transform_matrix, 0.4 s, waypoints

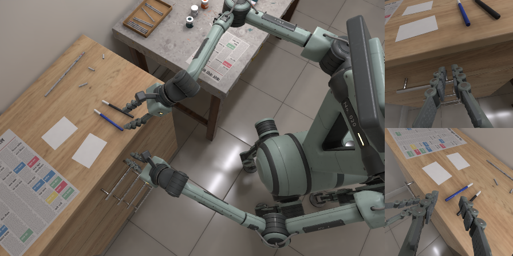R 740 -189 256, 76 -3 -64, -4 -100 0, 47. L 769 -91 117, 57 -57 -58, -71 -71 0, 14. Camera 612 197 1065, -7 -36 -93, -98 19 0
right matrix: 0.643 -0.040 0.765 0.740 -0.024 -0.999 -0.032 -0.189 0.765 0.002 -0.644 0.256; gripper: 0.047
left matrix: 0.410 -0.709 0.574 0.769 -0.415 -0.705 -0.575 -0.091 0.812 -0.003 -0.583 0.117; gripper: 0.014

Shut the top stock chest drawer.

right matrix: 0.642 -0.054 0.765 0.741 -0.038 -0.999 -0.038 -0.189 0.766 -0.004 -0.643 0.256; gripper: 0.101
left matrix: 0.415 -0.709 0.570 0.723 -0.418 -0.705 -0.573 -0.044 0.808 0.000 -0.589 0.144; gripper: 0.075
